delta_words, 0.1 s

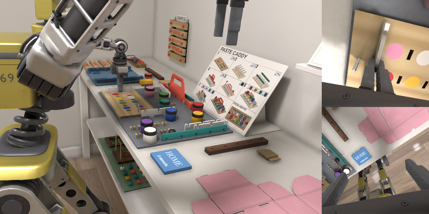R 145 79 647, 0 100 0, 4 0 -100, 110. L -177 449 1344, -1 100 0, 40 0 -92, 6. Base. Camera 487, 2 37 93, 100 -6 0

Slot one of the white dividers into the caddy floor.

R right 0 L down 2 tipaway 0 open 15 B500500500
